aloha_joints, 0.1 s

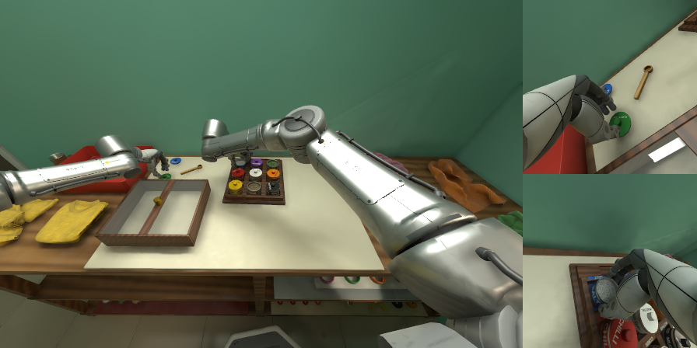R joints 93 13 -103 59 75 -84 122, 784 -16 62, -2 -1 -100, 60 -80 0, 47, tips 14 20 134, 26 84 136, 7 83 135, -11 47 60. L joints 70 63 -84 88 60 -34 44, 786 334 55, 6 -2 -100, -97 23 -6, 29, tips 15 -28 134, 26 -73 135, 7 -74 135, -11 -43 71. Torso joints 661. Base. Camera 139 -11 566, 74 -12 -67, -16 -99 0
[1.213, 1.104, -1.474, 1.530, 1.055, -0.601, 0.771, 0.28, 0.015, -0.028, 0.134, 0.026, -0.073, 0.135, 0.007, -0.074, 0.135, -0.011, -0.043, 0.071, 1.627, 0.222, -1.799, 1.029, 1.306, -1.461, 2.132, 0.46, 0.014, 0.020, 0.134, 0.026, 0.084, 0.136, 0.007, 0.083, 0.135, -0.011, 0.047, 0.060, 0.661, 0.000, 0.000, 0.000]

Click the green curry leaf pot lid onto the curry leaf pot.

[1.185, 1.089, -1.470, 1.515, 1.023, -0.584, 0.783, 0.11, 0.017, -0.038, 0.134, 0.026, -0.063, 0.135, 0.007, -0.063, 0.135, -0.011, -0.044, 0.071, 1.627, 0.221, -1.798, 1.025, 1.307, -1.462, 2.128, 0.47, 0.014, 0.019, 0.134, 0.026, 0.085, 0.136, 0.007, 0.083, 0.135, -0.011, 0.046, 0.061, 0.661, 0.000, 0.000, 0.000]
